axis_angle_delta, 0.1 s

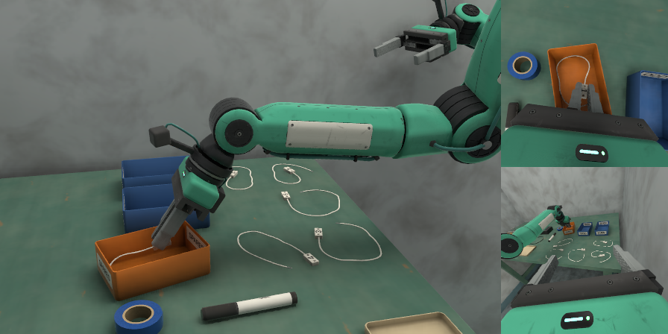R 459 -27 250, 29 92 -25, 95 -31 -2, 110. L 502 621 53, 34 45 -83, 79 -62 -1, 12. Camera -93 1093 470, 61 -70 -37, -75 -66 0

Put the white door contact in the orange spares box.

right position: 0.0 0.0 0.0; rotation: 0.56 -0.82 0.14 0.1
left position: -0.3 0.1 -1.6; rotation: -0.63 0.77 0.00 0.6; gripper: 0.0
